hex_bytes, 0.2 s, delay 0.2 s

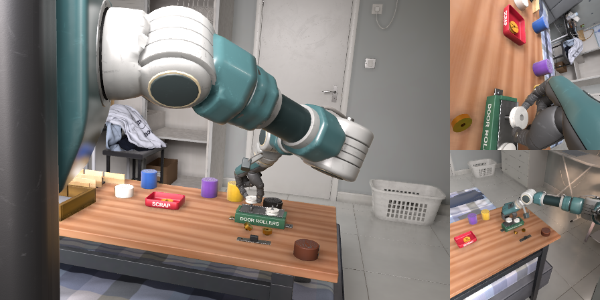R 98 359 1133, 24 94 25, -72 0 69, 19, tips 15 23 124, 15 69 126, 7 45 63, -10 43 56, -22 42 51. Camera 432, 1 20 98, 100 -6 0

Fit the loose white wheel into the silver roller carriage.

81280183E800800800F6D800800800800800800800800800800800800800800800
